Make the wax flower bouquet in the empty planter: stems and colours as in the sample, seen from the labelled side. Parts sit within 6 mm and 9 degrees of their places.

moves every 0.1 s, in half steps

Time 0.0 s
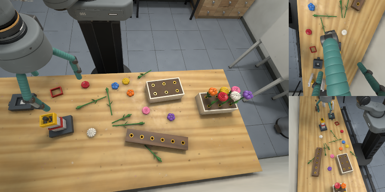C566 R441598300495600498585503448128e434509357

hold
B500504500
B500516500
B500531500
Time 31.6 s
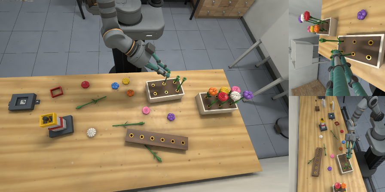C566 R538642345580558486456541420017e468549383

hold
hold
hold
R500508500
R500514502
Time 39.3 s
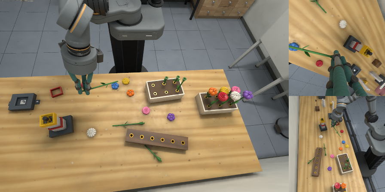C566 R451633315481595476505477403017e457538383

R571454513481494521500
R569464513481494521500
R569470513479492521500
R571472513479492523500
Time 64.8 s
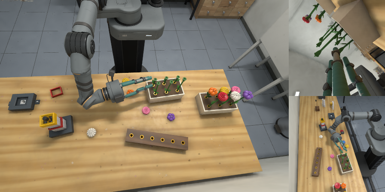C566 R516650337594497533501600508036e448604346

R485472479534504537500
R495476482536506538530
R499478482536510538500
R499480484536512536500
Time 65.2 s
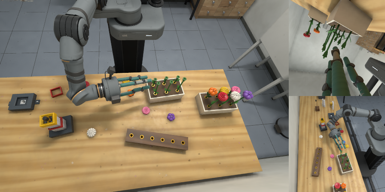C566 R514644332594515530475591534044e447589348

R499478484536514534500e505440520
R501480484536516534500e507446526
R503480484536518534500e511446522
R501480482534520535500
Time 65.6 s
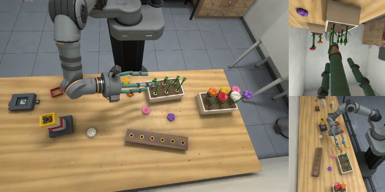C566 R514639329591532525460569560066e449576353

R503484482533522533500
R503484482533524533500
R503488484533524533500
R503490482531526531500
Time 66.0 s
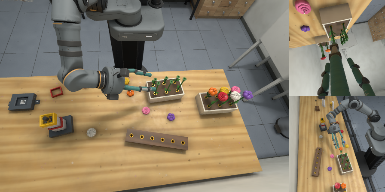C566 R515636325585548520459541581066e452565357

R505494482529528529500
R505498482529532531500
R505504480527532531500
R505510480527534529500
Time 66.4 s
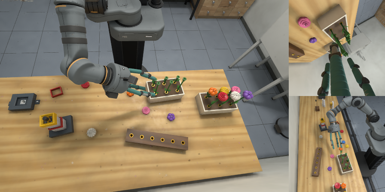C566 R516636321577563513473513595066e456558360

R505514480525536527500
R505516480525538527500
R505522480523538527500
R503526478521538525500
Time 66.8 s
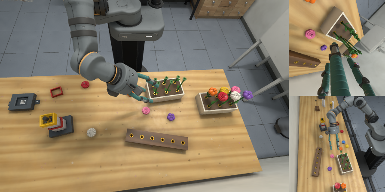C566 R517640316566575507500491600066e461554361

R503530480519540523500
R503536480519542523500
R503546480517542523500
R503558480515542521500
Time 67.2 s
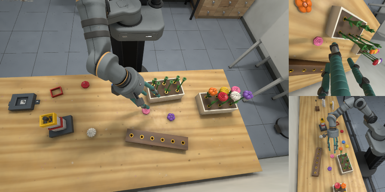C566 R518648312553585500532479592066e467553359

R501568484511536518500e525522483
R499572488507524514500
R498564494502514508500
R500550498
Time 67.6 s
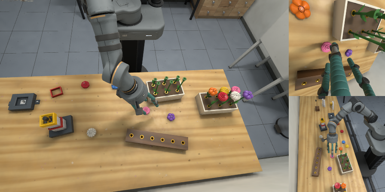C566 R518662309544590497551478583066e472559355

R500524500500502500500
hold
hold
R500500500
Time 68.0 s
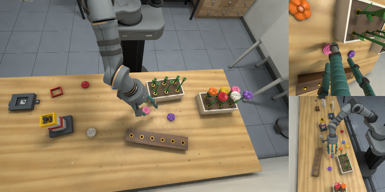C566 R518665309544590496552478582066e472560354

R500504500
R502520500
R506538500
R506542500
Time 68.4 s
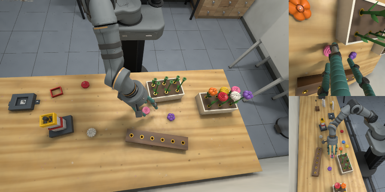C566 R518670309544590496552478582066e473563352

R504538500
R502524500
R502512500498500500478
R502504500
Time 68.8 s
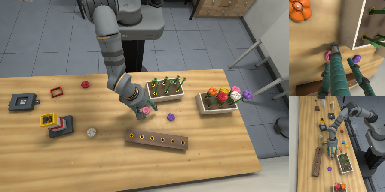C566 R519675309544590496552478583065e474567350

R500504502500500500500
R500502500
hold
hold
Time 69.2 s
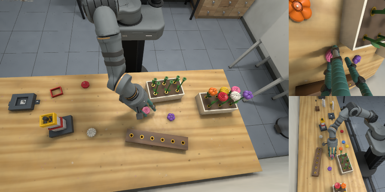C566 R519676309544590496552478583049e474567350

hold
R500480500
R500454500
R500418500
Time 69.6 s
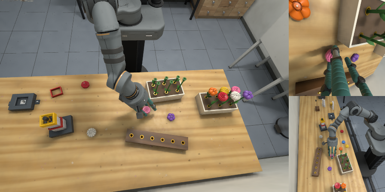C566 R519671309544590496552478583048e474564352

R502392502
R504382504e490442540
R508382508e490448546
R519382517
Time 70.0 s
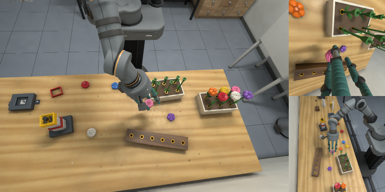C566 R520647310544590495552479583048e472550361

R531390529502502500500
R548406544
R563426561502504500500
R575456573
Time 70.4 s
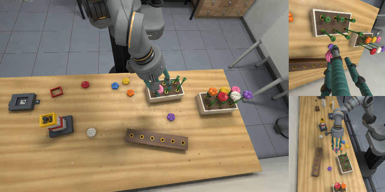C566 R530626319544590495554478581048e473541373

R581482577500504500500
R583498576500504498500
R581502579502504498500
R577516577502504498500
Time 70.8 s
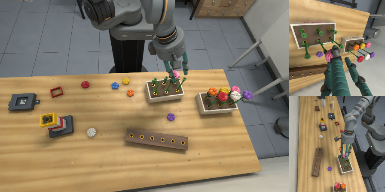C566 R548624336544589493557478579048e478538381

R571536567500504500500
R548556546500504500500
R523568523e530520495
R506560508
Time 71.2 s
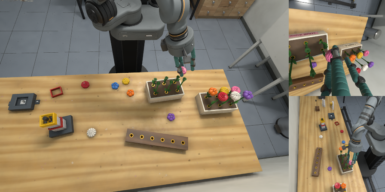C566 R559635346543590492559478578048e485539382

R498546502
R498524498
R500508498
hold
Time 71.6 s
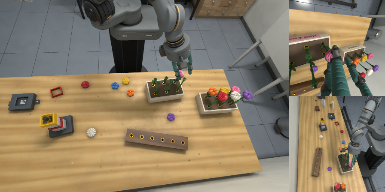C566 R559641346544589492559478578048e488542380

hold
R498504498
R498510498
R498512500
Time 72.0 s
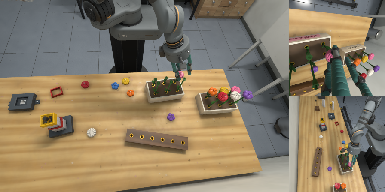C566 R559643346544589492559478578048e488542380

R498514500
R498514500
R498514502
R500510504
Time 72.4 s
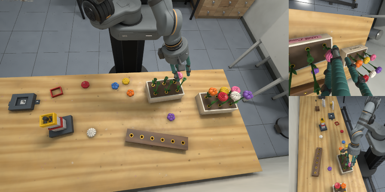C566 R558646346544589492559478578048e489543379

R500506504
R500502502502500500500
hold
R500502500
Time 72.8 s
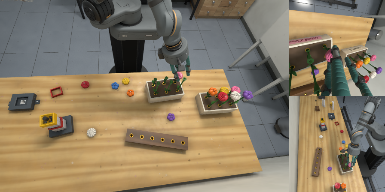C566 R559646347544589493559477578048e489543379

R500502500
R500502500500500500513
hold
hold
hold
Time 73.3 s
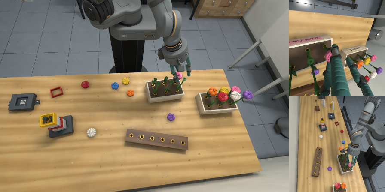C566 R559646347544589493559477578060e489543379

hold
hold
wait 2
R488476501
R472450501
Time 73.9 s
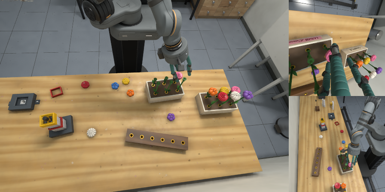C566 R558644347544589493559477578062e488542380

R450428498
R434418495496496502505
R424422491488482509500
R419432487481466517500
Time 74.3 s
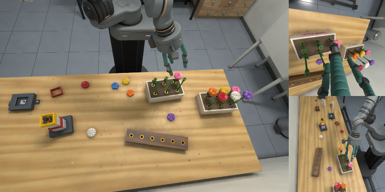C566 R544628346543590491555482582066e474536388

R427444485475454523500
R433452485471448525500
R437458485471444527500
R439462485473442529500
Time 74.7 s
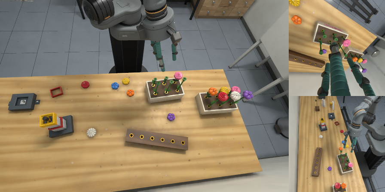C566 R529617343531594486521508597066e466534394

R445470484475444531500
R447476484477442533500
R447490486479442533500
R449504484481440535500
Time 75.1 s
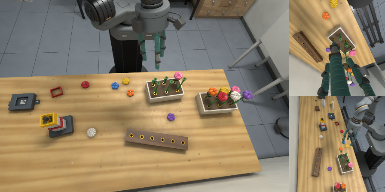C566 R517612340516596479476524594066e464533396

R449518486486440537500
R451528486488440539500
R453540486490438538500
R455550486494438538500
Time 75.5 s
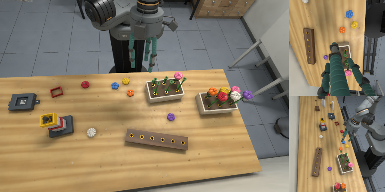C566 R507618337500596474431519569066e465533396

R457564486496440538500
R459574488498444538500
R464586492500448536500
R472594491501454532500
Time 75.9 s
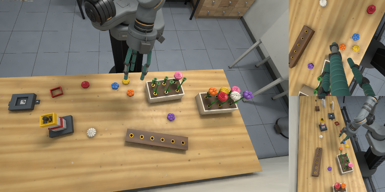C566 R498634335485594469406496533066e471534391

R480604493501464526500e562528457
R486608497501476518500e564538457
R492596500502486510500e556540460
R498578500
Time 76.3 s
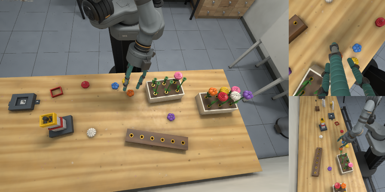C566 R495656334477591466403480513066e485542381

R500560502500498500500
R500542502
R500522500
hold
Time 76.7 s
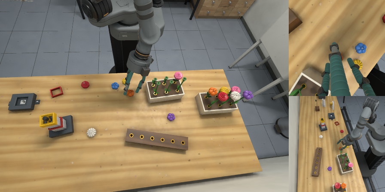C566 R495666334477591466403480512067e490547377

hold
hold
hold
hold
R498520498
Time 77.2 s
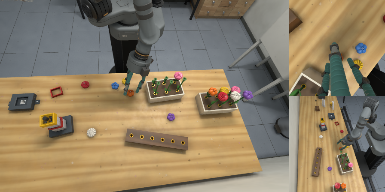C566 R495666334477591466403480512066e490547377

R496538496
R498542496
R500536496
R498524498
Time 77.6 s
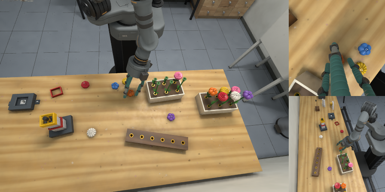C566 R494674333477591466403480512066e493554374

R500512498500500498478
R500506498
hold
hold
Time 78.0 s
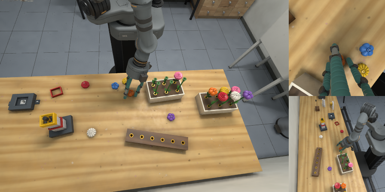C566 R494676332477591466403480512056e493555374

R500500500
hold
hold
hold
hold
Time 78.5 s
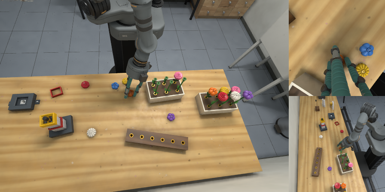C566 R494676332478591466403481512047e493555374

R500480500
R500456500
R506426502
R516404503
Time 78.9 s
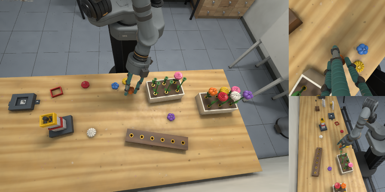C566 R495664333478591466402481512047e489548377

R530398507500500502500
R544404510500498502500
R569416515500494502500
R587434520502488502500
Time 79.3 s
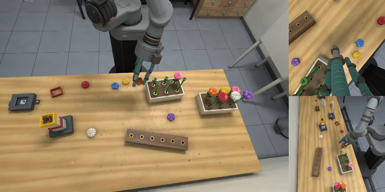C566 R506644335480591465402481508047e484538384

R593464522502484502500
R587490518500482500500
R569500515500484500500
R549500512500488498500
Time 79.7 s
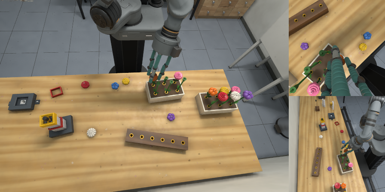C566 R523641339483591464402480496047e492538383

R526500505
hold
hold
hold
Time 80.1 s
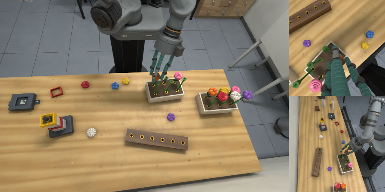C566 R525641339484592463402481495047e493538383

R500506500
R500510500
R500512500
R500514500
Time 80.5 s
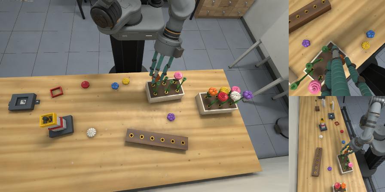C566 R525644339484592463402481495047e494539383

R500514500
R498512500
R496510500
R498508500
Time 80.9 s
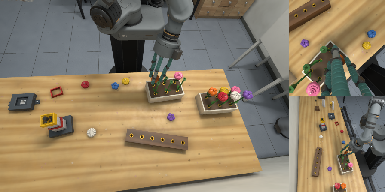C566 R525646339484592463402481495047e496540383

hold
hold
R500502500500500500514
hold
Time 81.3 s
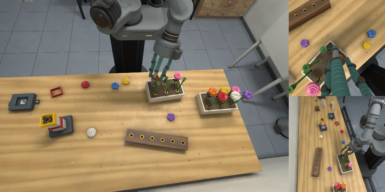C566 R525647339484592463402481495050e496540383

hold
hold
hold
hold
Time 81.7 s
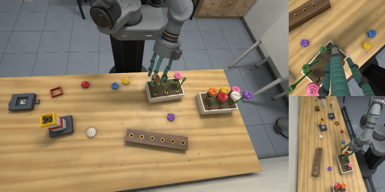C566 R525647339484592463402481495061e496540383

R500496502
R498474508
R491452518500506500505
R459448526502526498500
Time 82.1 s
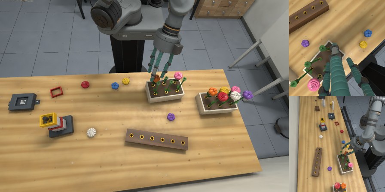C566 R523640342483592464402482499064e492538384

R423458527506546498500
R399472526506560498500
R397490526504566500500
R403520526502566502500
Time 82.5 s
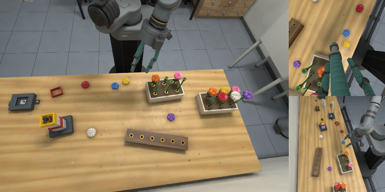C566 R503635348472593477410483541067e480535388

R411550526502562504500
R427576521500550504500
R443592517498538504500
R464592512498524502500e543536468
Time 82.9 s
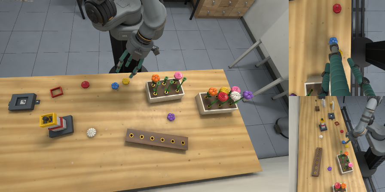C566 R488653353463592488430481569066e484538384

R482584507500514500500e541538468
R494566504e533532475
R500548500e523526483
R500526500
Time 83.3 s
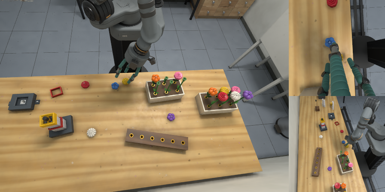C566 R487666353463592490433481571067e492546377

hold
hold
R502498500500500500500
hold
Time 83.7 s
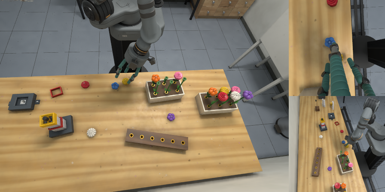C566 R487666353463592490433481571067e492546377

hold
R496520498
R494540496
R496544498
